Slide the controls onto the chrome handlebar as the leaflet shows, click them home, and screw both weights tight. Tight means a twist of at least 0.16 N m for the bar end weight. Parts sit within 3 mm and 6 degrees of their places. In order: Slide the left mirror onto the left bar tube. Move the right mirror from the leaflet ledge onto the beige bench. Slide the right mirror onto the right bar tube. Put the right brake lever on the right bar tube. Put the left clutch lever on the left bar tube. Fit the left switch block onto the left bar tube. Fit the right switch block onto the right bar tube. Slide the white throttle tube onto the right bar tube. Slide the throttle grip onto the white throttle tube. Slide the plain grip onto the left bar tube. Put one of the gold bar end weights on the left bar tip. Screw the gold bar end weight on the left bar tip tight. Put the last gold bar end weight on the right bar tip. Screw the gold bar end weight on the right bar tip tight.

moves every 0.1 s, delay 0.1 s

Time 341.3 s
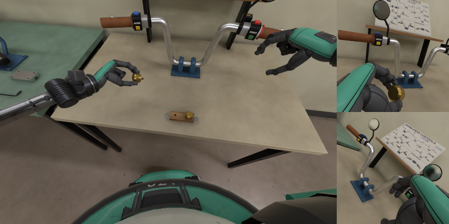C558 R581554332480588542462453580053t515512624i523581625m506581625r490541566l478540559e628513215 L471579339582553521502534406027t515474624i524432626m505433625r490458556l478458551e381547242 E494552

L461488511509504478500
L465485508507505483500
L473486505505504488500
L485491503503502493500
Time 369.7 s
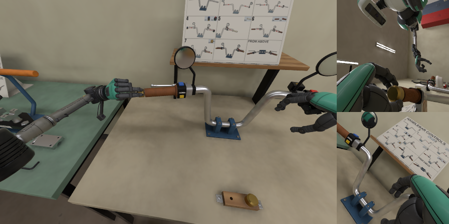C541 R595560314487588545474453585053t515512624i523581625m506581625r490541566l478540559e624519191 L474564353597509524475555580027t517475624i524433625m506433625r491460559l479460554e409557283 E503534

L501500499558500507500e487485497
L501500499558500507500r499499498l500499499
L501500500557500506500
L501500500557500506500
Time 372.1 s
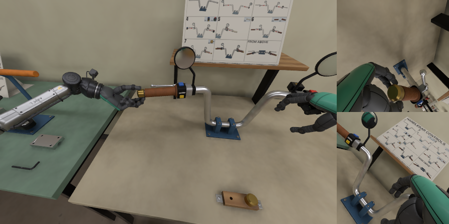C541 R595560315486588545474453585053t515512624i523581625m506581625r490541566l478540559e624519192 L474565353598483512482402503033t516477624i524428625m506429626r490457555l478458550e391552269 E503534

L500499499443501494500t499505500i500494500r500502506l500501504
L500499499443501493500i500499500m501498499r500501504l500501503
L500499499443501493500l501500505
L500498500443501493500r500500505l501501504
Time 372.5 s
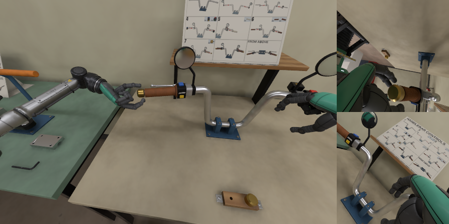C541 R595560315487588545474453585053t515512624i523581625m506581625r490541566l478540559e624519192 L474564353596490524474444578046t515483624i524422625m506423625r490459561l478460555e402552280 E503534

L501499500443501493500l501500504e519504514
L501499500444501493500l500500502
L500498500444500494500
L499499501444500494500r500500501
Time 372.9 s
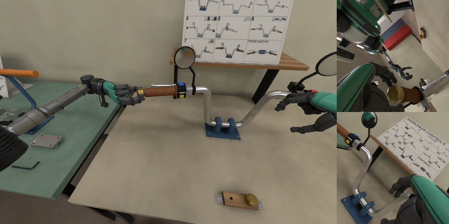C541 R595560314486588545474453585053t515512624i523581625m506581625r490541566l478540559e624519191 L475564353596503526474519594045t515483624i524423625m507423625r490460565l479461559e408555284 E503534

L499499501443500493500
L499500501443500493500
L499500501443500493500
L499500501444500493500
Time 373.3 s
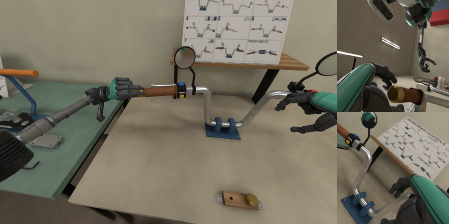C541 R595560314486588545474453585053t515512624i523581625m506581625r490541566l478540559e624519191 L475564353597513520477578559045t515483624i524423625m507423625r490460566l479461559e407559282 E503534

L499500501444500493500
L499500501443500494500e474495477
L500501501443500494500
L500502501443500494500
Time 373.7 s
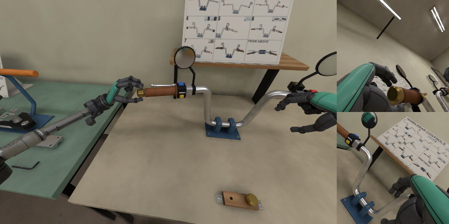C541 R595560314486588545474453585053t515512624i523581625m506581625r490541566l478540559e624519191 L474564353598516507486598485045t515483624i524423625m507423625r490460566l479461559e399560273 E503534

L500503501443500494500
L499502500447499495500
L499501500466499497500
hold
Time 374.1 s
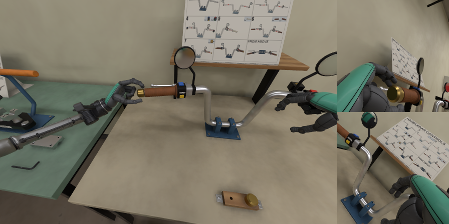C541 R595560315486588545474453585053t515512624i523581625m506581625r490541566l478540559e624519192 L474564353600508496493553415045t515483624i524423625m507423625r490460566l479461559e388553264 E503534

L500501500497500501500
hold
hold
L500499500504500501500t500497500i500503500m500502500
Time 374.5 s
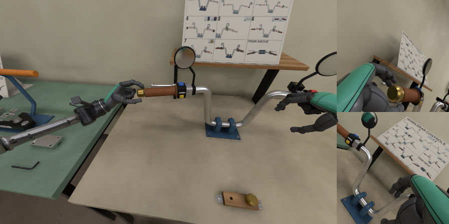C541 R595560315486588545474453585053t515512624i523581625m506581625r490541566l478540559e624519191 L474564353600507496493548412045t515483624i524423625m507423625r490460566l479461559e388552264 E503534

L500499500506500502500t500495500i500505500m500504500
L500500500506500501500i500505500m500504500
L500500500505500501500t500496500i500505500m500504500
L500500500504500501500t500496500i500505500m500504500
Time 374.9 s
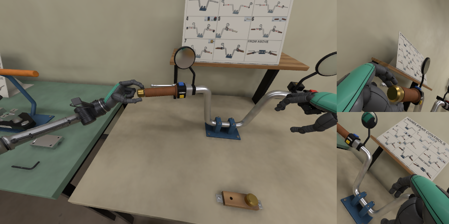C541 R595560315486588545474453585053t515512624i523581625m506581625r490541566l478540559e624519192 L474564353600509496492553416038t515479624i524428625m507426625r490460566l479461559e388553264 E503534

L500499500507500501500t500496500i500505500m500504500
L500499499525500503500t500496500i500501500m500504500
L500499499545500505500t499501500m500504501e516514515
L500499499555500506500t499495499i499504499m500502500
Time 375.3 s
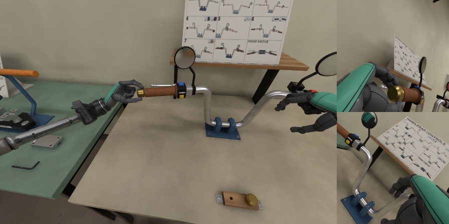C541 R595560315486588545474453584053t515512624i523581625m506581625r490541566l478540559e624519192 L474564353599512498490566426031t516476625i524431626m507430625r490460566l479461559e390555266 E503534

L501499499557500506500t500486497i499510498m500506498r500500498l500500498
L501499498557501506500t502476493i498514497m499509496r500500497l501500497
L501499498557501506500t502474492i498514496m499510495r500500497
L501500498557501506500t502474492i498515496m499512496r500500497l501499497
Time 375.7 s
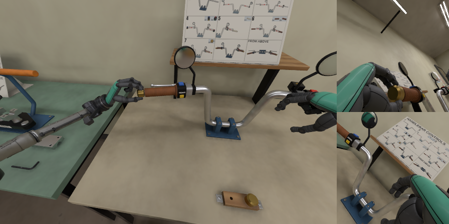C541 R595560314486588545474453585053t515512624i523581625m506581625r490541566l478540559e624519191 L474564353598518511483598495028t515475624i524432626m506432625r490460564l479461558e399560274 E503534

L501500498557500506500m500511496r500500497
L501500499557500507500r500500497l500500498e515487518
L501500499558500507500r500500497l500500498
L501501499558500507500
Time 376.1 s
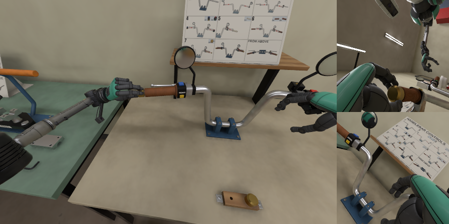C541 R595560314487588545474453585053t515512624i523581625m506581625r490541566l478540559e624519191 L474564353597512523476570567027t515475624i524433626m506433625r490460561l479460555e408559282 E503534

L501501500557500507500t502474491r500499497l500499498
L501501500557500507500
L501501500557500507500
L501501500557500507500r499499499l500499499
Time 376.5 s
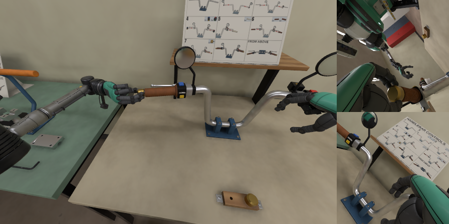C541 R595560315486588545474453585053t515512624i523581625m506581625r490541566l478540559e624519192 L474565353596499527473496596027t515475624i524433626m506433625r490459557l479459552e407554284 E503534

L501501501557500507500e477492483
L501500501557500507500
L501500501557500507500r500499499
L501500501557500506500
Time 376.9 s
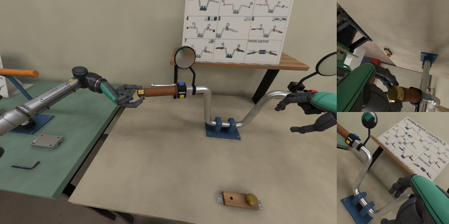C541 R595560314486588545474453585053t515512624i523581625m506581625r490541566l478540559e624519192 L475565353597487520478419555027t515475624i524433626m506433625r490458557l478458551e396551275 E503534

L501499501557500506500
L501499501552500505500
L501499501544500505500
L501499500526500503500
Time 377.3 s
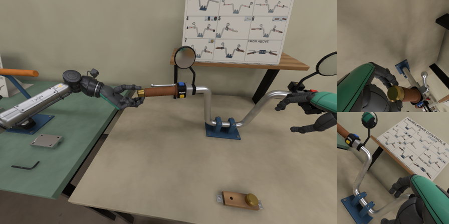C541 R595560314486588545474453585053t515512624i523581625m506581625r490541566l478540559e624519191 L475565353598484509485402490027t515475624i524433626m506433625r490458556l478458551e390552267 E503534

hold
L501499500501500499500
hold
hold
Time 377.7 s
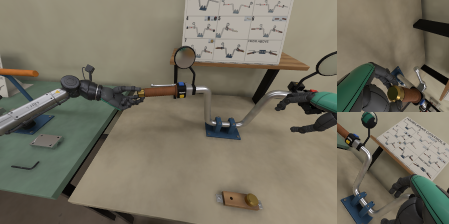C541 R595560314486588545474453585053t515512624i523581625m506581625r490541566l478540559e624519191 L474565353599485505488406467027t515475624i524433626m506433625r490458556l478458551e388553264 E503534

L501499499498500499500t502480495i499511497m500509497
L501498499496500498500t500493499i500504499m500503499
L501498500496500498500t500501500i500499500m500499500
L502498500493500498500t500501500i499499500
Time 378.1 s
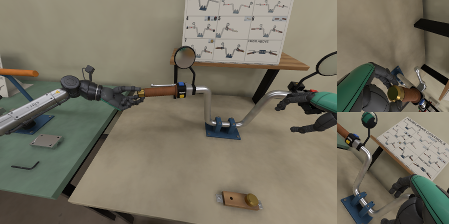C541 R595560314486588545474453585053t515512624i523581625m506581625r490541566l478540559e624519191 L474565353599485506487406470028t515475624i525432626m506432625r490458556l478458551e388553264 E503534

L502499499475500497500t501502500i499499500m500499500e506494511
L502499498456500495500t501502500i500498500m500499500
L501499498446501494500t501506500i500494500m500495500r500501501l500501501
L500500498443501494500t500507500i499492499m500492499r500503503l500500503
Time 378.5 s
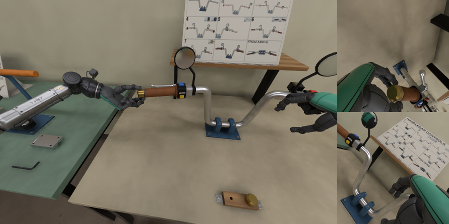C541 R595560315487588545474453584053t515512624i523581625m506581625r490541566l478540559e624519192 L475565353598483512483402502033t515477624i524429626m506429626r490458556l478458551e391551269 E503534

L500500499443501494500t500505500m500494500r500502506l500501503
L500499499443501493500i500498500m500498500l501503504
L500499499443501493500r500500503l501502504
L500499500444501493500i500502500r500500502l501501504
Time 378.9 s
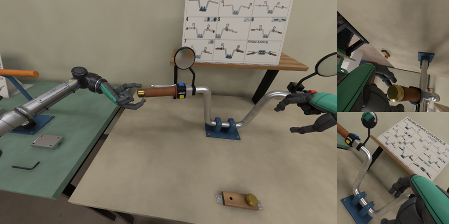C541 R595560315486588545474453585053t515512624i523581625m506581625r490541566l478540559e624519192 L475564353596490524474443578046t515483624i524422625m506423625r490460562l478461555e402552281 E503534

L500499500444500494500i500501500r500500502
L500499500444500494500r500500502
L500499500443500493500r500500502l500500501
L500500501443500493500r500500502l500500501e504510499
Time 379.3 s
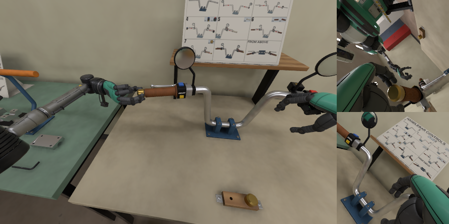C541 R595560315486588545474453585053t515512624i523581625m506581625r490541566l478540559e624519192 L475564353596502527473509596046t515483624i524423626m506423625r490460564l479461558e408554284 E503534

L499500501443500493500
L499499501444500493500
L499500501444500493500
L499500501443500493500
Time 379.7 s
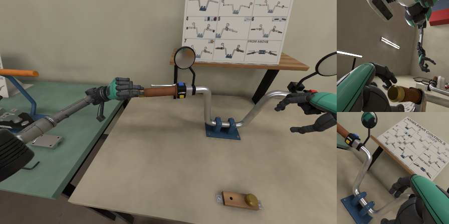C541 R595560315486588545474453585053t515512624i523581625m506581625r490541566l478540559e624519191 L475564353597514519478583551046t515483624i524423626m506423625r490460566l479461559e406560280 E503534

L499500501443500494500
L499501501444500494500
L500501501444499494500e473490476
L500502500443499494500
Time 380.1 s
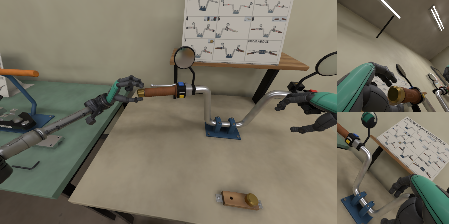C541 R595560315486588545474453585053t515512624i523581625m506581625r490541566l478540559e624519192 L475564353598516507485598485046t515483624i524423626m506423625r490460566l479461559e399560274 E503534

L500502500443499494500
L499503500447500494500
L499501500466500497500
L500500500486499499500
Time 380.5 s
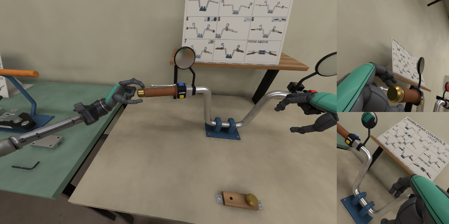C541 R595560315486588545474453584053t515512624i523581625m506581625r490541566l478540559e624519192 L475564354600509497492559419046t515483624i524423626m506423625r490460566l479461559e390554266 E503534

L500500500
hold
L500499500501500501500t500497500i500503500m500503500
L500500499503501501500t500495500i500505500m500505500
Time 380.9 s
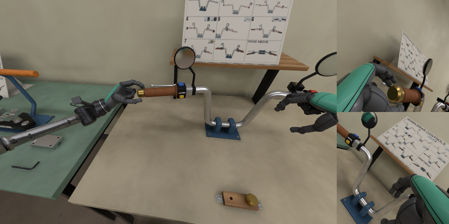C541 R595560315486588545474453585053t515512624i523581625m506581625r490541566l478540559e624519192 L474564353600508497493548413045t515483624i524423626m506423625r490460566l479461559e388552264 E503534

L500500499505501502500i500506500m500505500
L500500500506500502500t500496500i500506500m500505500
L499499500505500501500t500496500i500506500m500505500
L499500500504500500500t500496500i500506500m500505500
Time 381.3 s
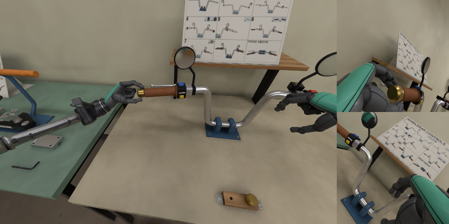C541 R595560315486588545474453585053t515512624i523581625m506581625r490541566l478540559e624519192 L475564353599510496492553416035t515479624i524429626m506429625r490460566l479461559e388553265 E503534

L500500499508500501500t500496500i500501500m500505500
L500499499525500503500t500495499i499504499m500502499
L501498499544501505500t501482495i499510497m500507497r500499498l500499498
L501498499555501506500t502472490i498517495m500513494r500500497l501500497
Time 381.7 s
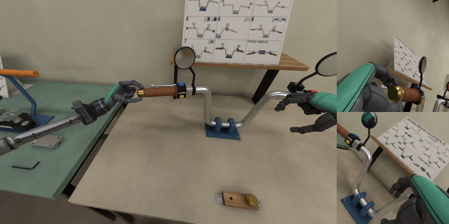C541 R595560315486588545474453585053t515512624i523581625m506581625r490541566l478540559e624519192 L474564353599513498490566426030t516476625i524431626m506432626r490460566l479461559e390555266 E503534

L500499498557500506500t502469488i498518494m500514494r500500497l501500497e524512523
L500499498558500506500t502468488i498518494m499515494r500500497l501499497
L500499498558501506500t502469489r500500497l501500498
L500499498557501506500r500500497l500500498
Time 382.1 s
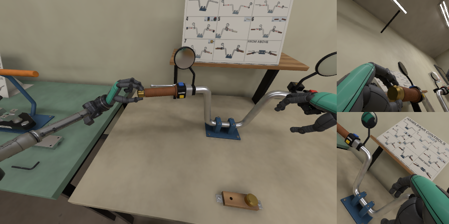C541 R595560315486588545474453585053t515512624i523581625m506581625r490541566l478540559e624519192 L474564353598518512482598505027t516474624i525433625m506433625r490460562l479460556e402561277 E503534

L500500499555501506500r500500497l500500498
L500500499548501506500
L500499499539500505500r500499498l500499498
L500499499534500504500
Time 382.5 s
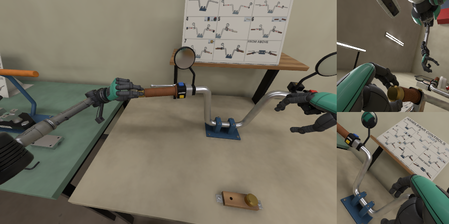C541 R595560315486588545474453585053t515512624i523581625m506581625r490541566l478540559e624519192 L474565353597513521476573564026t516474624i525434625m505433625r490460559l479460553e408559282 E503534

L500500499534500504500e500489506
L500500499534500504500i496517495r500499498l500499499
L500500500533500504500
L500500500533500504500
